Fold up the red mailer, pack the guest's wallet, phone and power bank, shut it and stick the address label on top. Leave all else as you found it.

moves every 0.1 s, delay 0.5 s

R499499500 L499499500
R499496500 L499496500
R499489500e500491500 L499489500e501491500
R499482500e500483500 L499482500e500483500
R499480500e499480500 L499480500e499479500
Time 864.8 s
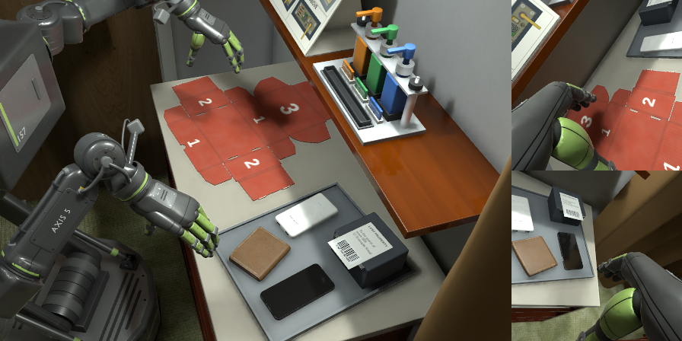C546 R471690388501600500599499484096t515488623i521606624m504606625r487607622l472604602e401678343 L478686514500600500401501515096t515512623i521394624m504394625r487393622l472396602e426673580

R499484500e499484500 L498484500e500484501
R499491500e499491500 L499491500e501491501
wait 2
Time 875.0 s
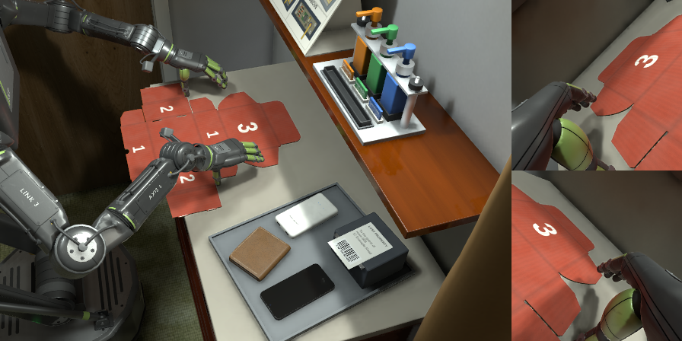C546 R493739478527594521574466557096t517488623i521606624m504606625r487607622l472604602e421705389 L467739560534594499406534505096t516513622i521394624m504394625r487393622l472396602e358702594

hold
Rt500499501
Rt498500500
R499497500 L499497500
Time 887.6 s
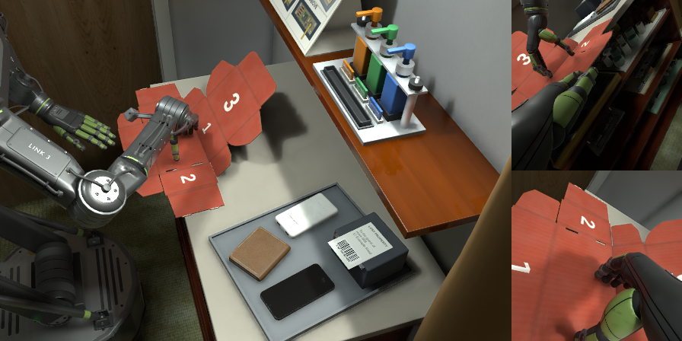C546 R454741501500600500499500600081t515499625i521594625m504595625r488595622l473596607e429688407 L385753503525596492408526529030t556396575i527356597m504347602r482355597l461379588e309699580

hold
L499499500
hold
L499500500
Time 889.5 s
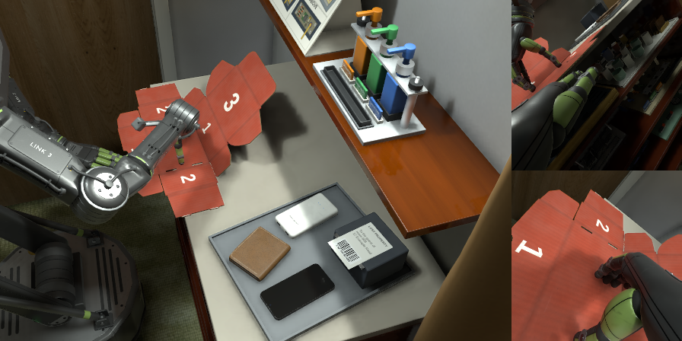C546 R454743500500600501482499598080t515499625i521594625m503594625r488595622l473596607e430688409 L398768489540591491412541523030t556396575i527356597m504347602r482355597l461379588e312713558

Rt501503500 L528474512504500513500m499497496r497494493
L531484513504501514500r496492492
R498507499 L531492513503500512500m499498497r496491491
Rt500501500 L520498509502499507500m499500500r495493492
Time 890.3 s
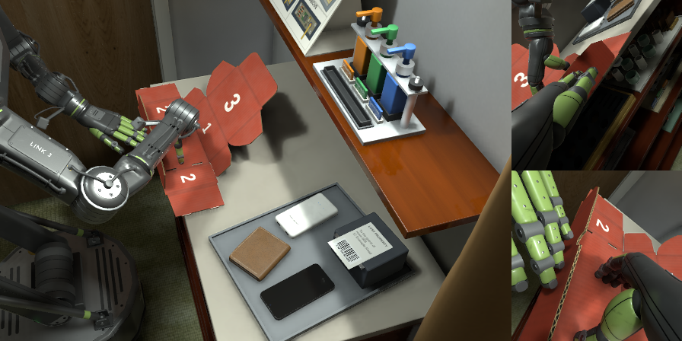C546 R454743500500600501482499598080t515500624i521594625m504594625r488595622l473596607e430688409 L414743496520598495406521525030t556396575i527356597m505346602r485359601l461379588e336714565

Rt499501500 L498501501r496498497
L487500496499499496500r496499497
Rm500504501 L474501491497499492500r497499497
Rt499501501 L468505490497500490500r497500499
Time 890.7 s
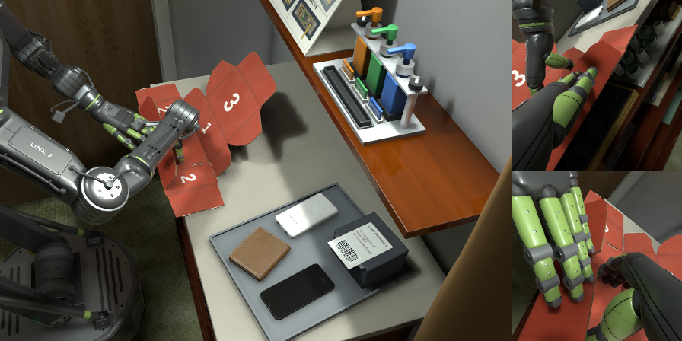C546 R454743500500600501482499598080t515500624i521594625m504594625r488595622l473596607e430688409 L419743498514599497404515525030t556396575i527356597m504347602r483354596l461379588e343714565

L467510490497500490500r498501500e459497500
L466512491498499492500r499502502e461495500
L468508495498499494500r500503503
Rm500505500 L475492509498496492500r501502504
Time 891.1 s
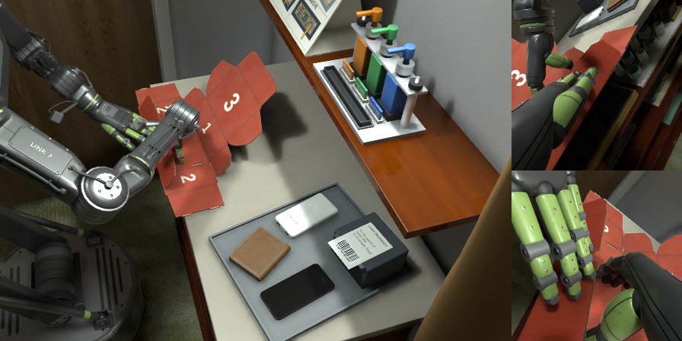C546 R454743500500600502482499598080t515499624i521594625m504594625r488595622l473596607e430688409 L417743497517599496405517525030t556396575i527356597m504347602r481351592l461379587e340714565

Rt499500500 L484476525497492489500r502502504
L493472536498492490500r503502504
L500476541499493493500r502503504
L507482543499494496500r501502502e497476532
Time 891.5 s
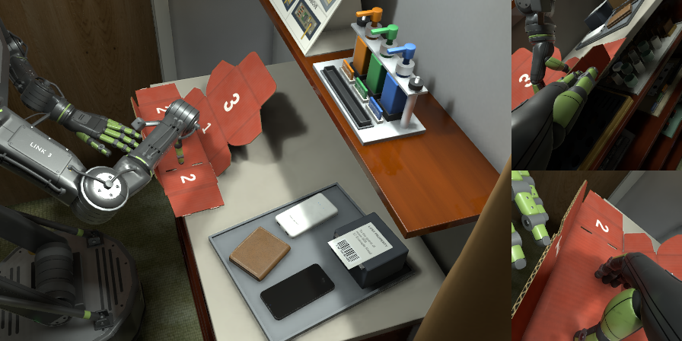C546 R454743500500600501482499598079t515500625i521594625m504594625r488595622l473596607e430688409 L404746493531595493408532524030t556396575i527356597m504347602r479351591l461379587e322713565

Rt500500499 L511486544500496498500l499498497
L514487545500496499500
Rt500500499 L513488545500496499500
L513488544500496499500
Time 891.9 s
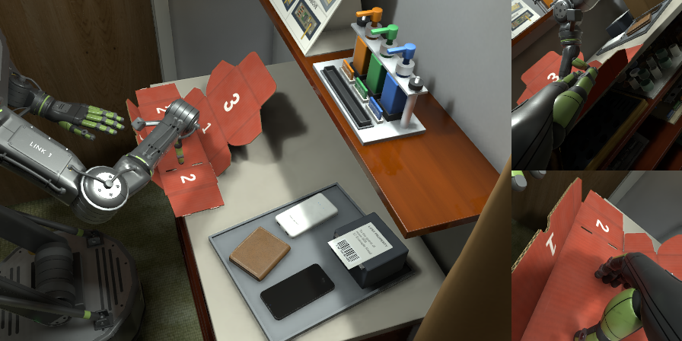C546 R454743500500600501482499598080t515500625i521594625m504594625r488595622l473596607e430688410 L396738501544589493412545515030t556396575i527356597m505347602r481353595l461379587e308705571

Rm500505501 L512488541500497499500
L507492525500498499500
Rt500500501 L502497508
hold
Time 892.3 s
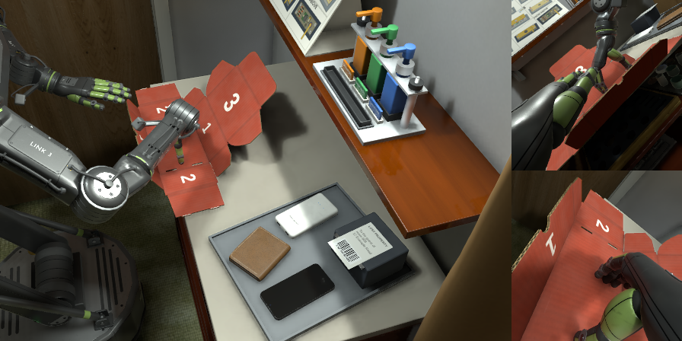C546 R454743500500600501482499598080t515499624i521594625m504594625r488595622l473596607e430688409 L401731521549587496413549508030t556396575i527356597m505347602r482356597l460379587e308694585

hold
hold
hold
L500500499
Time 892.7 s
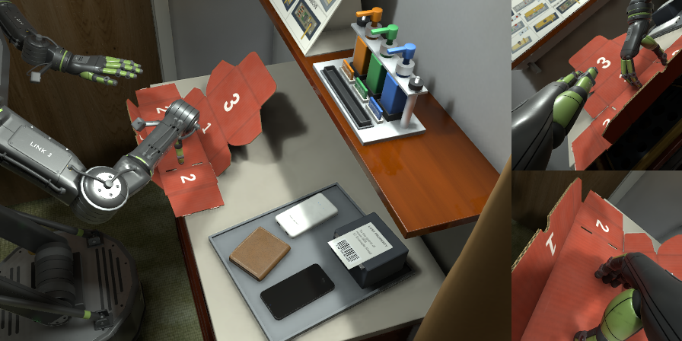C546 R454743500500600501482499598080t515499624i521594625m504594625r488595622l473596607e430688409 L405727537550587497414550504030t556396575i527356597m505347602r482356597l460379587e309681595

L501500499
Rm501505501
L500500500
hold
hold
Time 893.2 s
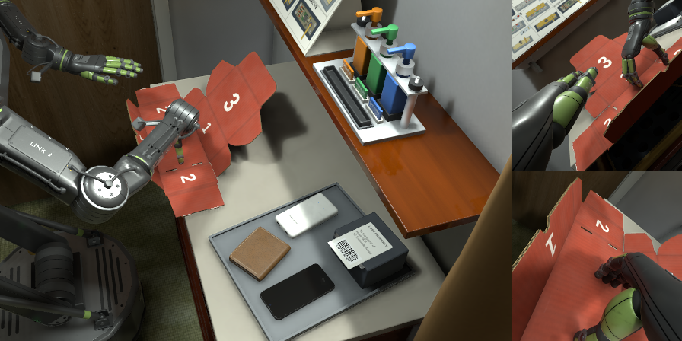C546 R454743500500600501482499598080t515499625i521594625m504594625r488595622l473596607e430688409 L405727537550586498414550504030t556396575i527356597m505347602r482356597l460379587e309681595

Rt500501499m500506501 Lt503502501i500502502l500499498
Lt518519511i498510510m500506506r501502503
Lt521547530i496520518m500520516r502509509l501500500
Lt501576544i495527522m499531520r504522518l505506507
Rt499500500 Lt458591540i496527517m499533516r504531520l509512511
Lt445574524i498517510m500528509r503522513l509510509
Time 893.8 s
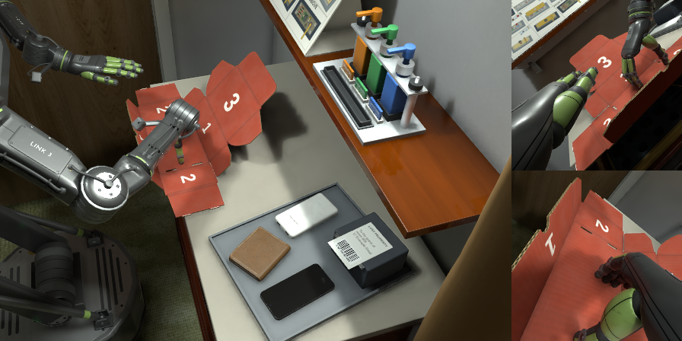C546 R454743500500600501482499598080t515499625i521594625m504594625r488595622l473596607e430688409 L405727537550586498414550504030t556396575i527356597m505347602r482356597l460379587e309682595

Rt499500501 Lt453544505i499510505m500517504r502515507
Lt480520497r501509503l503505504
Lt491508498i500503501m500503500
Rm500505500 L501500499500499500500t495493500i500507502m500508500r500510501l501507505
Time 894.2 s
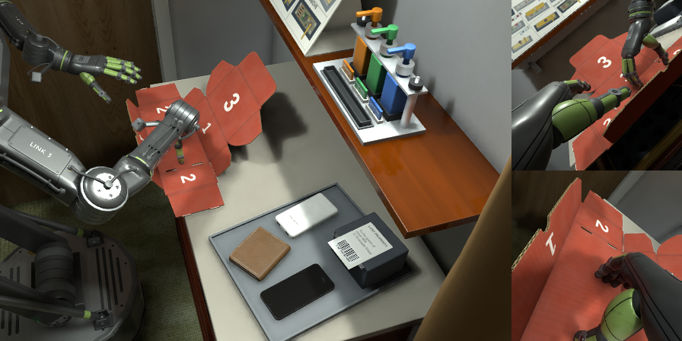C546 R454743500500600502482498598080t515499624i521594625m504595625r488595622l473596607e430688409 L405727537550587498414550504051t577436601i523374614m504365616r484365606l462381591e309682595

L506502498500497503500t496487501i500512502m500512500r500513500l501509505
R498507498498500501500 L512505498501495505500t498487500i500515501m500512500r500512500
R499508498m500505500 L514506497500495506500t499496500m500511500r500511500l501509504
R499509498 L514506497500494506500t499497500i500502500m500505500r500505500l501504502
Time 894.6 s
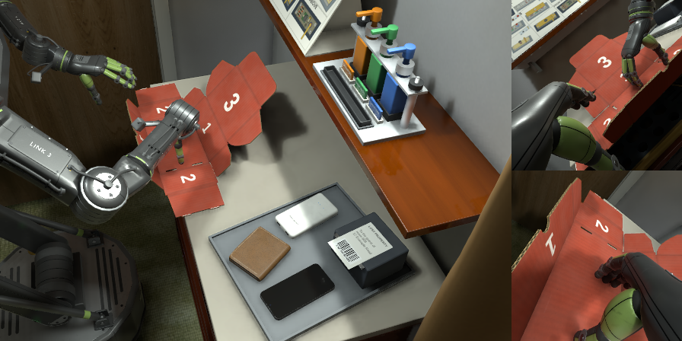C546 R454743500500600501482499598080t515500625i521594625m504595626r488595622l473596607e430688409 L405727537550586498414550504096t520510624i521393624m504393626r488391621l471394601e309682595

L516507498500494506500t500497500i500499500m500500499r500504500l501504502e520519491
R498510498 L518507499500495505500t500491500i500501500m500499500
R499511498498500501500 L520507503500497504500t500499500m500502500r500501500
R499512498m499505501 L519506504500498502500t500495500m500504500
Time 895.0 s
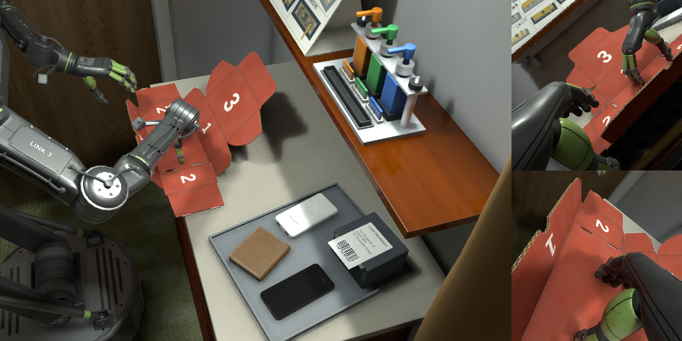C546 R454743500500600501482499598080t515499625i521594625m504595625r488595622l473596607e430688409 L409729537546589501411546499076t516498624i521408626m504405625r488405622l472403606e311686593

Rt500501500 L512503503t500503500m500502500
Rm499505502
hold
Rt500502500 Lt500502500
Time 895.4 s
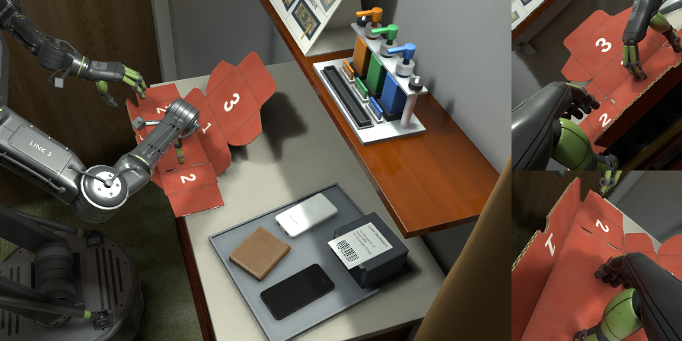C546 R454743500500600501482499598081t515499625i521594625m504594625r488595622l473596607e430688410 L415732537538592503408539492069t515493624i521410626m504408625r488410622l473409608e320695589

L505498502
L520492506500496500500
Rm498506502 L534486507500491500500
L540485497500488500500
Rt500503500 L538488482500487500500e546530463
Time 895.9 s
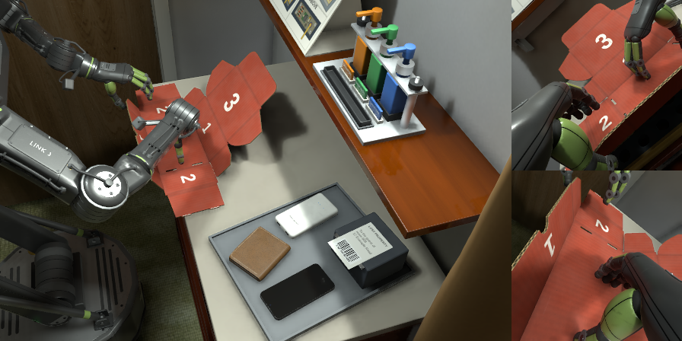C546 R454743501500600501482499598081t515498624i521594625m504594625r488595622l473596607e430688410 L419734538537593504408538491069t515494625i521410626m504411625r488410622l473409608e323697587

L527495467500486500500
Rt500504500 L512502459500486500500t503498500
L493509459500487500500t504498500
Rt500504501 L482512466500489500500
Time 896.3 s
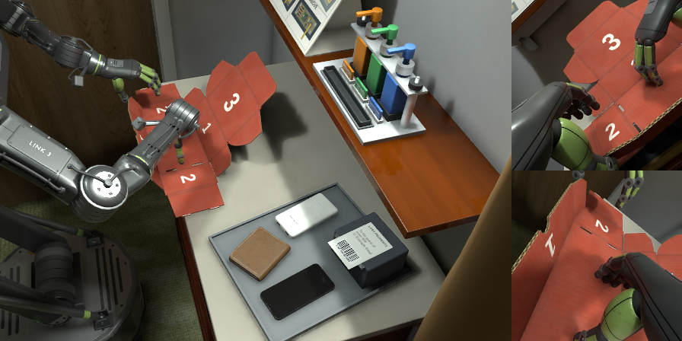C546 R454743501500600501482499598081t515498624i521594625m504594625r488595622l473596607e430688410 L427730540537593506409538485072t514497624i521410626m504410625r488410622l473409608e330700585

R498512498m498506502 L486509481t503500500
L500502497
L520493512500504500500t501501500e515493513
L534488524500509500500
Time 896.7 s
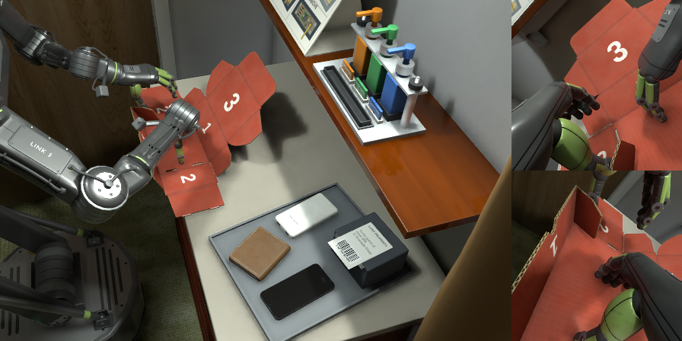C546 R454743500500600502482498598081t515498624i521594625m504594625r488595622l473596607e430688410 L438728529535593513413538467071t513496624i521410626m504410625r488410622l473409608e346713566

Rm499505501 L529489538500510501500t499502500
L517493546498510502500
L508498546495507507500t498501500
L505503541492503512500t499500500e501478534
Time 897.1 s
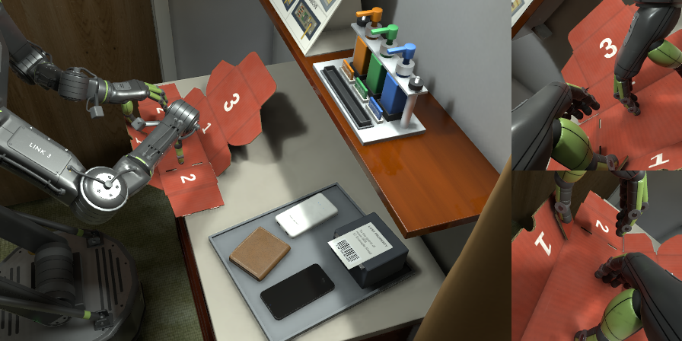C546 R454743500500600502482498598080t514500624i521594625m504595626r488595622l473596607e430688410 L434731519534593517417538459069t516494624i521410626m504410625r488410622l473409608e345718554

Rt501503501 L504506533490501514500e505480526
L504508528490500515500
L503508527490499515500
L503509527490499515500
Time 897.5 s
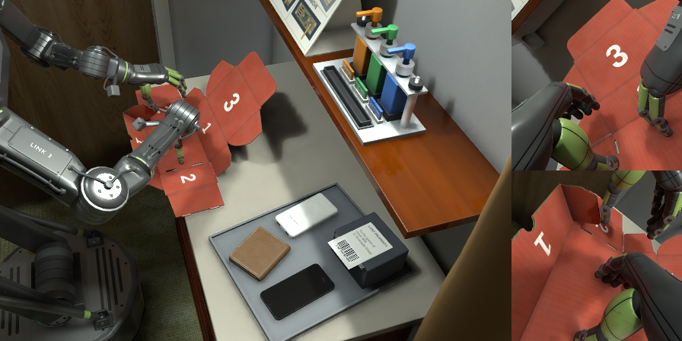C546 R454743500500600502482498598080t515499624i521594625m504595626r488595622l473596607e430688410 L445727534534593512412536470070t516495624i521411626m504410625r488410622l473409608e349710569

L504510526490499515500
Rt500502500i500499500m499503500 L507511521491499514500
Rt500505500i500497500m500499500 L512512501494500510500
Rt500508501i500496501m500498500 L513509483496500505500
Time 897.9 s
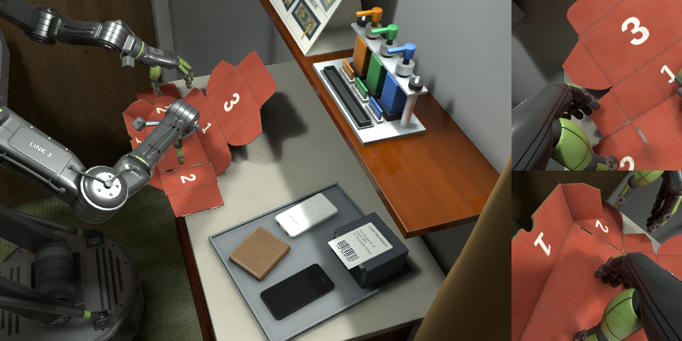C546 R454743500500600501482499598081t515499625i521594625m504594625r488595622l473596607e430688410 L446730549515599498406514469070t515496624i521411626m504410625r488410622l473409608e351702581

Rt500508501 L497494477498500503500
Rt500507501i500499500m500500501 L481479477499501504500
Rt500506501 L480475471498502508500
Rt500505501 L489480463497502510500
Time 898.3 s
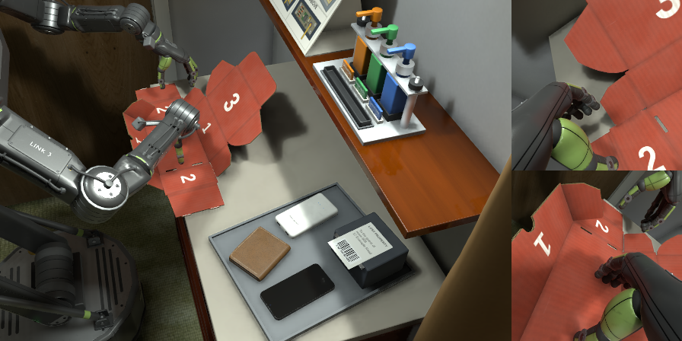C546 R454743500500600501482499598081t515499625i521594625m504594625r488595622l473596607e430688410 L447734559493598483406488467070t515496624i521411626m504410625r488410622l473409608e356697585

Rt500504500i500500501 L503490458498501505500i501502500
L512501459501500498500
Rt500503500i500501500 L514510468504499490500
Rm499500501 L513515479505498485500
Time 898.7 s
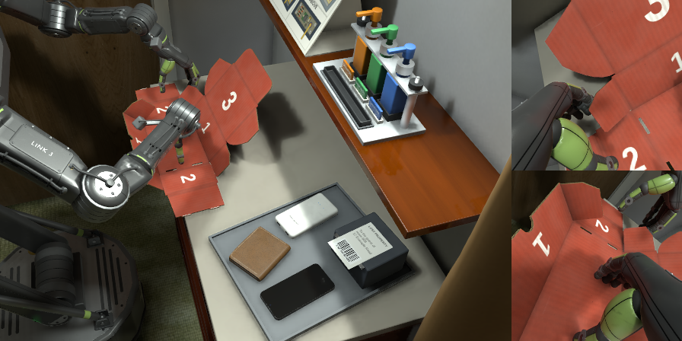C546 R454743501500600501482499598080t515498624i521593626m505593624r488595622l473596607e431688410 L446732551486597479407480468071t515496624i520410625m504410625r488410622l473409608e360698582

L514520487505497483500
L514520491505497484500i501499500e491510492
L509512495503499491500
L503503499501500497500
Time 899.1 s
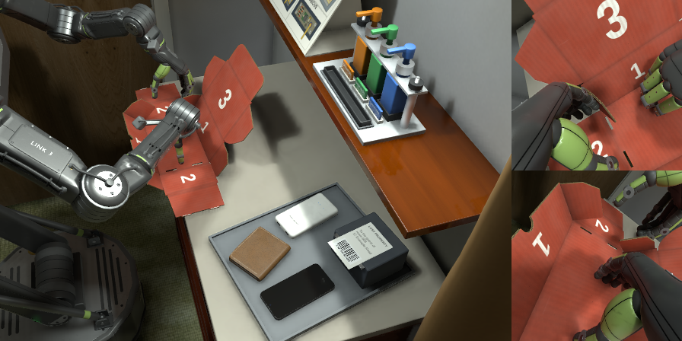C546 R454743501499600501482499598080t515498624i521593626m505594624r488595622l473596607e431688410 L446728535480595477408473470070t515496624i521411625m504410625r488410622l473409608e369700574

Li500498500
hold
L500500501
hold
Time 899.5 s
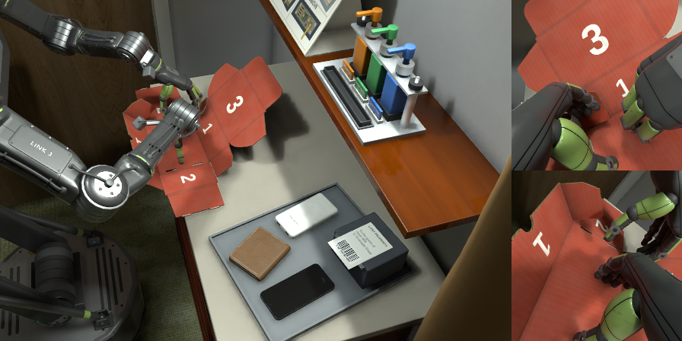C546 R454743501500600501482499598081t515498624i521593626m505594624r488595622l473596607e431688410 L452735529500599484406495466069t515496624i521412625m504410625r488410622l473409608e366705569

L498498500500500502500
L492490499498501507500
L486481499495502513500i499499499
L483478501494503516500
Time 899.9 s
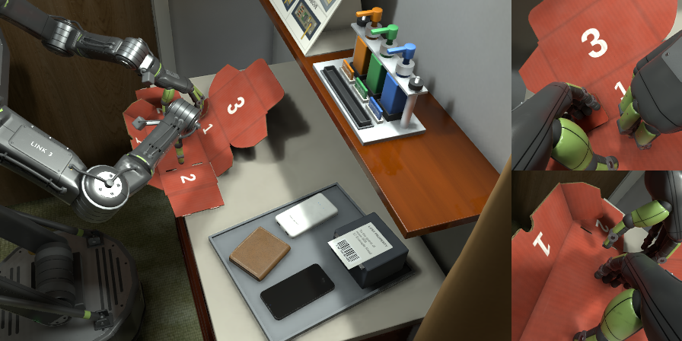C546 R454743501500600501482499598081t515498624i521593625m504594624r488595622l473596607e431688410 L454737528506599486406500465070t515496624i522412626m504410625r488410622l473409608e366705569

L480478505494503516500
L475479516496502513500i500500501
L472482526497503508500i500501501
L476489527500506500500
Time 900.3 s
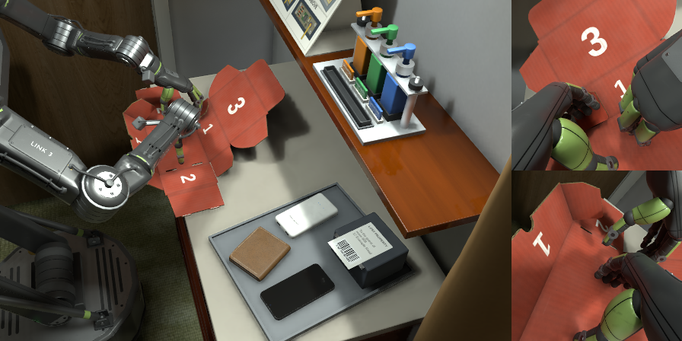C546 R454743501500600501482499598081t515498624i521593625m504594624r488595622l473596607e431688410 L452735528501599485406496466070t515496624i522410625m504410625r488410622l473409608e367704570

L483496523503509493500
L489500518504510489500
L493502513504510487500
L496503510504510487500
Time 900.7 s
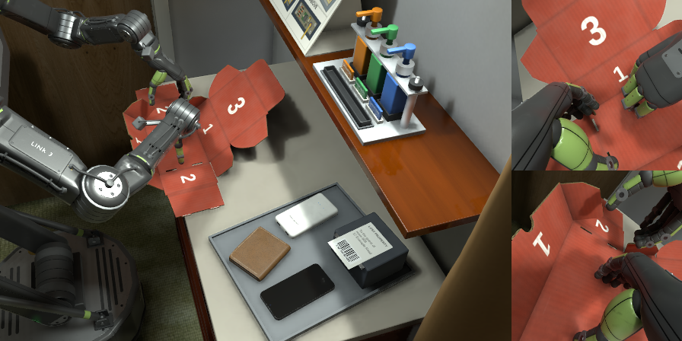C546 R454743501500600501482499598081t515498624i521593625m505594624r488595622l473596607e431688410 L443726530480595477409473470071t515496624i521410625m504410625r488410622l473409608e369700574

L496503510505510487500
L496503510505510487500
L496504510504510487500
L497504510504510487500
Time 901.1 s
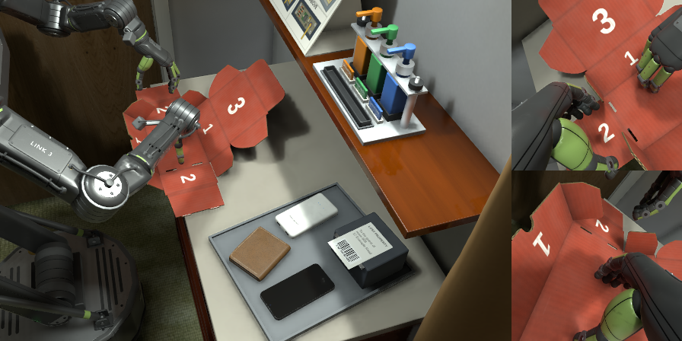C546 R454743501500600501482499598081t515498624i521593625m505594624r488595622l473596607e431688410 L434723541484597482404480480070t515496624i521411626m504410625r488410622l473409608e358698583

L497504510504509487500
L496504510504510487500
L496503509504509488500
L498501505502505493500
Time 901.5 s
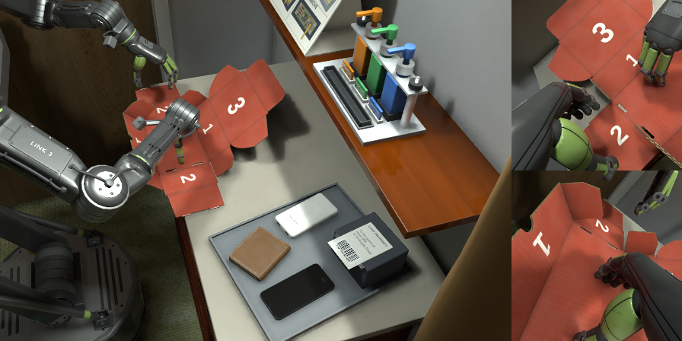C546 R454743501500600501482499598081t515498624i521593625m504594624r488595622l473596607e431688410 L433725546501600490400501495070t515496624i521411626m504410625r488410622l473409608e345696589

L500500501
hold
hold
hold
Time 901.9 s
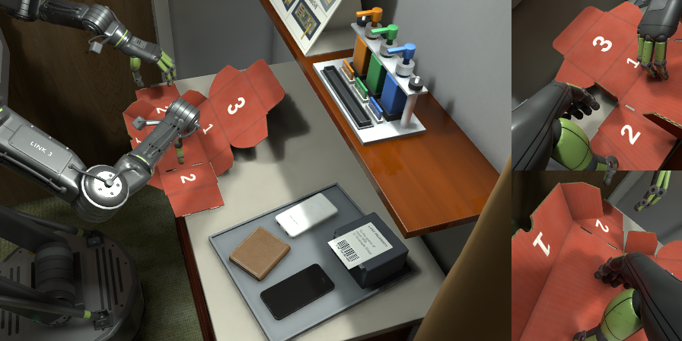C546 R454743501500600501482499598081t515498624i521593625m504594624r488595622l473596607e431688410 L432727550520598495403520511070t515496624i521411626m504410625r488410622l473409608e333691594

L499500500500500499500
L489503504499498492500
L479505507498496486500
L474506508498496483500
L474507508498497482500
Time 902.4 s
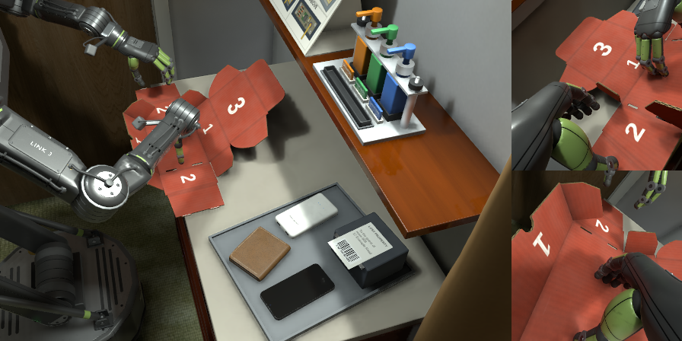C546 R454743501500600501482499598081t515498624i521593625m504594624r488595622l473596607e431688410 L432727552526597496405526516070t515496624i521411626m504410625r488410622l473409608e330689595

L475509508498497481500
L477512508498496482500
L481522506499497482500
L489530504499498483500
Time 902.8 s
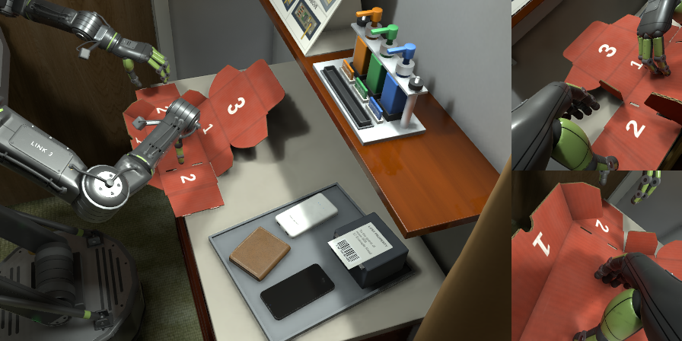C546 R454743501500600501482499598081t515498624i521593625m505594624r488595622l473596607e431688410 L428728553536593495408536513070t515496624i521411626m504410625r488410622l473409608e320689593

L509527505499499487500
L527515507499500491500
L524489504499500495500
L511465498
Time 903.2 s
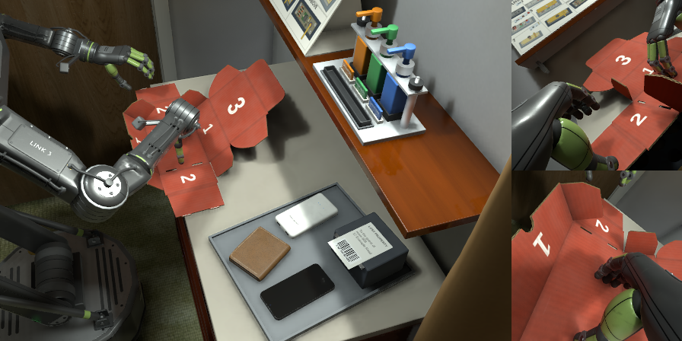C546 R454743501500600501482499598081t515498624i521593625m504594624r488595622l473596607e430688410 L418731557561579495421561507070t515496624i521411626m504410625r488410622l473409608e297694577

L505455491500500501500
L507455486500500502500
L512458480500500502500t499499500
L515462475500500503500
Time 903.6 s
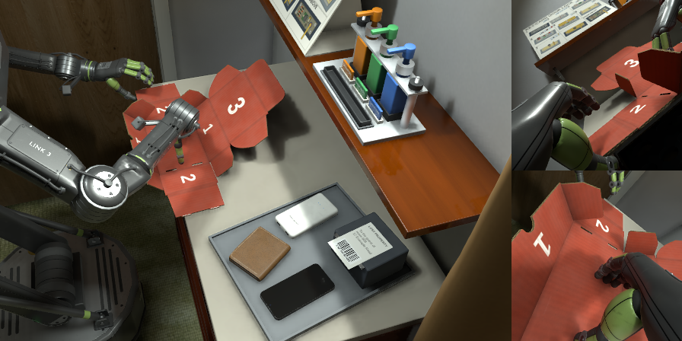C546 R454743501500600501482499598081t514498624i521593625m504594624r488595622l473596607e431688410 L420741559576565494435576506070t515496624i521411626m504410625r488410622l473409608e298706560

L517469469501500504500t499498500
L519475464501500504500
L521482461500500504500e538519495
L522489459500500504500t501497501e540521487
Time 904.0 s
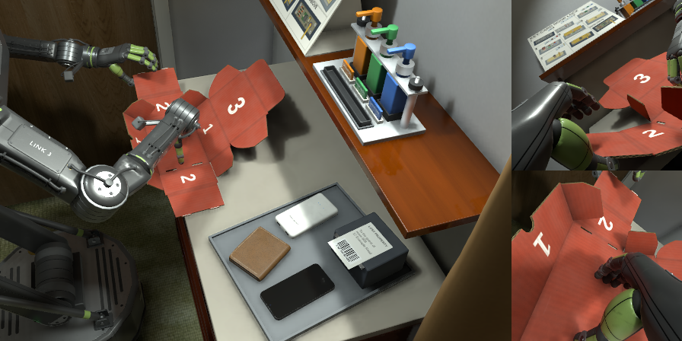C546 R454743501500600501482499598081t515498624i521593625m504594624r488595622l473596607e430688410 L424724556576565494435576505071t516497624i521411626m504410625r488410622l473409608e298703566

L522497458500500504500
L521503458500500504500
L519510459500500503500
L516514462
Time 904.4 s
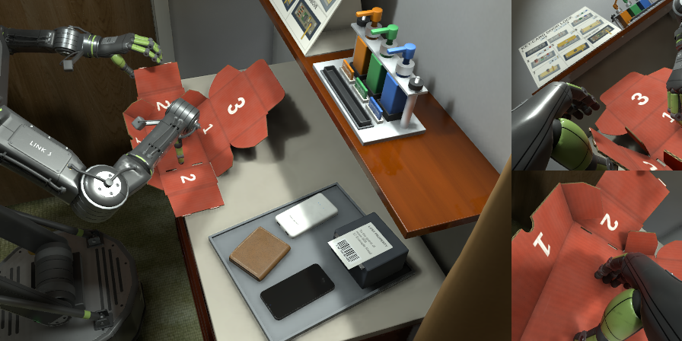C546 R454743501500600501482499598081t515498624i521593625m504594624r488595622l473596607e430688410 L430712545573569495432573506072t514497624i521411626m504410625r488410622l473409608e308706570

L510510476t503498500
L503504491t504498500
Lt505499500
hold
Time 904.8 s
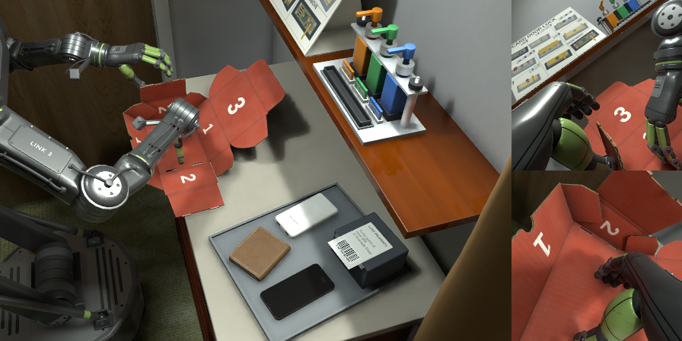C546 R454743501500600501482499598081t515498624i521593625m504594624r488595622l473596607e430688410 L439708528568573496427568506071t514496625i521411626m504410625r488410622l473409608e325715560

Lt504502500
L498498508
L491492523t503503499
L485489535
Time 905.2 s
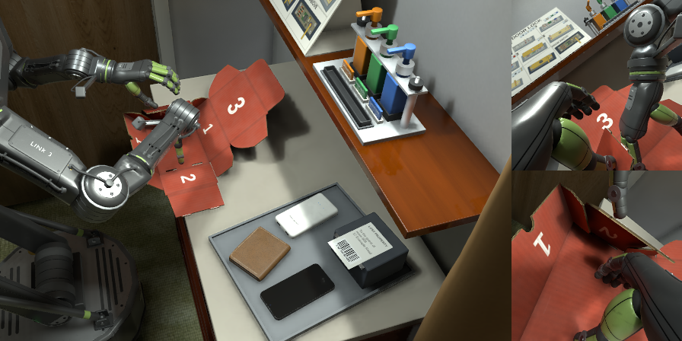C546 R454743501500600501482499598081t515498624i521593625m504594624r488595622l473596607e431688410 L445713515567574496426567506068t513494625i521411626m504410625r488410622l473409608e330719549

L483489540t500503499
L482494540500500501500
L481503538t499502500
L480510537t499500501
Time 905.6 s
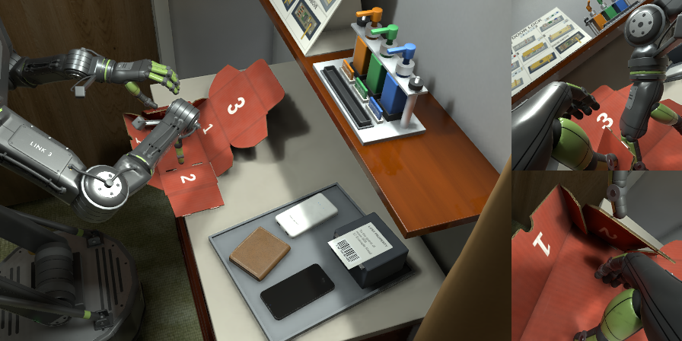C546 R454743501500600501482499598081t515498624i521593625m504594624r488595622l473596607e431688410 L444712516567574496426567506067t516493625i521411626m504410625r488410622l473409608e329719551

L479513536500500501500t498500501
L475512528501500502500
L466510510501500505500t499499500
R498510496 L469506494501501507500e475481506
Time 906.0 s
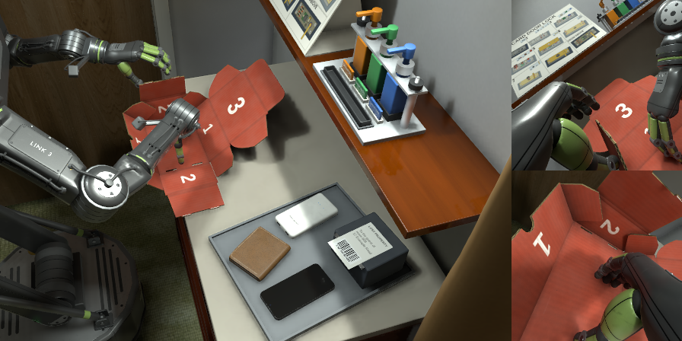C546 R454743501500600501482499598081t515498624i521593625m504594624r488595622l473596607e431688410 L436709532566575495426567506070t517496624i521411626m504410625r488410622l473409608e320712567

R498506496 L488500484501504508500
R498503496 L505497480501506508500
R498499497t501501500 L511495480501507508500
R499497492498501500500 L511496480501507508500
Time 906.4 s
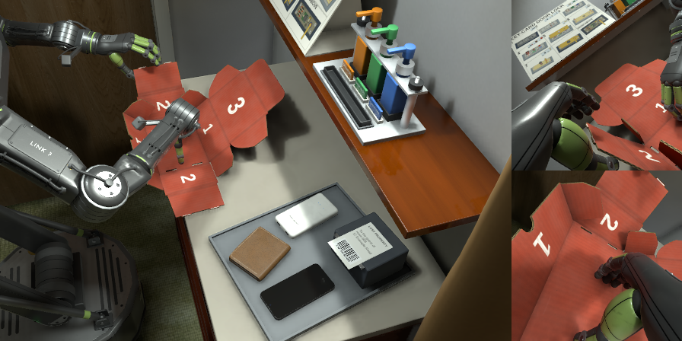C546 R454743501500600501482499598081t515498624i521593625m504594624r488595622l473596607e431688410 L426713547565576495425565506071t515496625i521411626m504410625r488410622l473409608e305700576

R502497483499504500500t500499500i500501500m501499500 L513496480502508507500
R505498477501507500500 L516497479502508506500
R506498475501508500500 L517497479501508505500
R506498476501509500500t500503500i500499500m500499500r500495500l500496502 L518499480502510506500t500505500i500495500m500495500r500495500l499496498
